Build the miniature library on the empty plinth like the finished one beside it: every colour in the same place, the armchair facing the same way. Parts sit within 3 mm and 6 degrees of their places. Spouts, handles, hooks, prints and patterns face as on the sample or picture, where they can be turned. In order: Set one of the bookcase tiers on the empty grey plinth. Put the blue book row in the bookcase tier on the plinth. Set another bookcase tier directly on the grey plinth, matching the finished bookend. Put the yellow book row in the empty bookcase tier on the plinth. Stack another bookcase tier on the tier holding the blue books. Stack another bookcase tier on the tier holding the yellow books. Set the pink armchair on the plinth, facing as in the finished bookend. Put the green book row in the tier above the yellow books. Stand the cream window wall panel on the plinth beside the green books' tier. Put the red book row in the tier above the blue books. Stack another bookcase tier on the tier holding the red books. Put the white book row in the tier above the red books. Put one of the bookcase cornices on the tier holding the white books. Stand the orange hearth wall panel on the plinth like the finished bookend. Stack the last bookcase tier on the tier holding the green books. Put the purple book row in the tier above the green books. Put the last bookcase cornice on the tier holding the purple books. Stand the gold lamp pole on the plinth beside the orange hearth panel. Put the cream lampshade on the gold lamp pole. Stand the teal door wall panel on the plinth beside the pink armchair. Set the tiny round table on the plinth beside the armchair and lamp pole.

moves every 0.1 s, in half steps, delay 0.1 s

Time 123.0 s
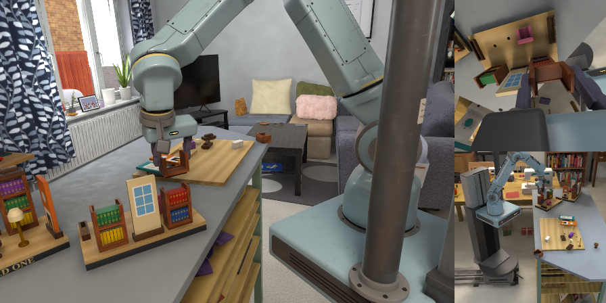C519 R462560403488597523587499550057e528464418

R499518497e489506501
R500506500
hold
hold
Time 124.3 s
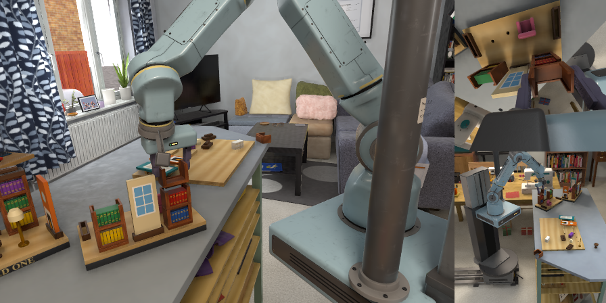C519 R462563402488597523586499550057e527465418

R499510502
R500510500
R501510498
R500512500
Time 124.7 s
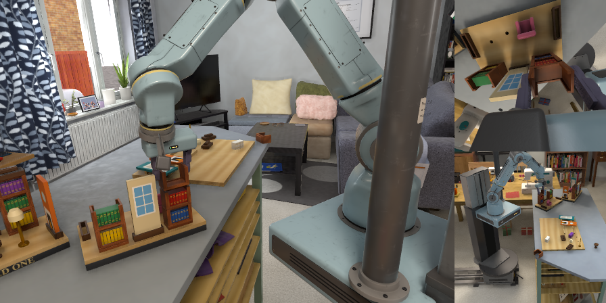C519 R462565402488597523586499550057e526465418

hold
hold
hold
R500502500500500500510
hold
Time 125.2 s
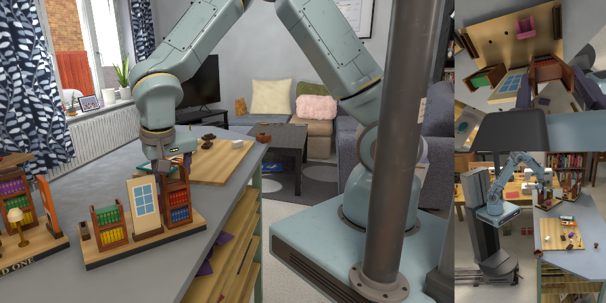C519 R462566402488597523586499550057e525466418

hold
hold
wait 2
R499498497
R499494497
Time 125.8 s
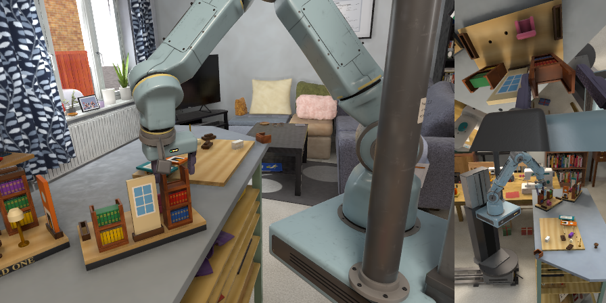C519 R462566402488597523586499550067e525466418

R499480497
R501464498
R505454506500498500500
R509456518499494497468
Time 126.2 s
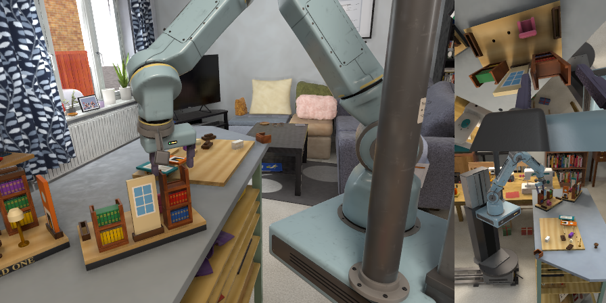C519 R462560402488597523586499551067e529463417

R515468545499484496500
R520482567500476494500
R527492586501468492500
R530500596501464490500
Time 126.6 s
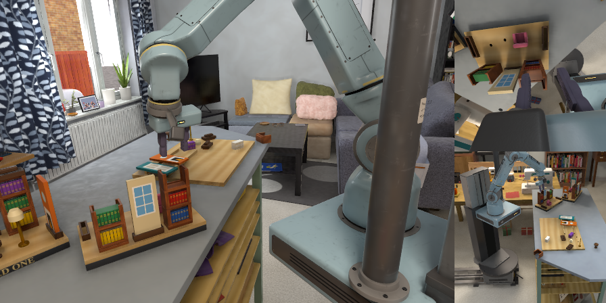C519 R466555415489597520576495565035e537460423

R532504603499464489500e537496549
R532508603499464489500e534502553
R534512603499462491500e532504550
R534514603501462492500e530506550
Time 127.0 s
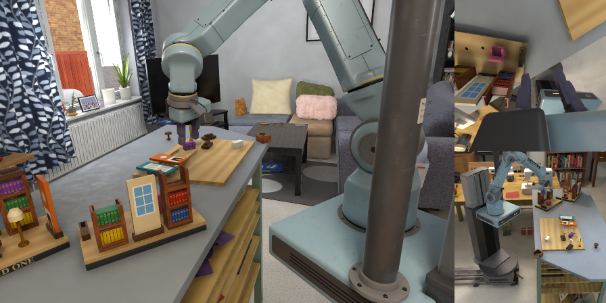C519 R474556437491598516555491583035e545460434

R533514601501462492500
R532516598499462491500
R534516603499462491500
R536518606498462493500
